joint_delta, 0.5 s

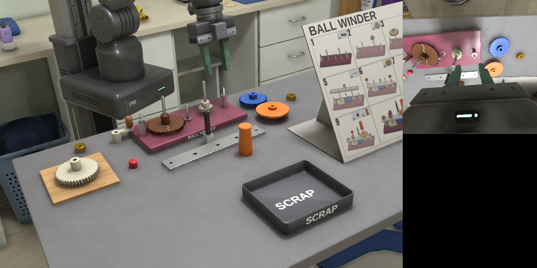R joints -3 25 100 -4 46 24, 502 -57 132, 15 -5 -99, 32 95 0, 42. Torso joints 487. Camera 1176 -895 543, -58 65 -48, 77 63 -7

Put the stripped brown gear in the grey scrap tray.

R653455571511376342500
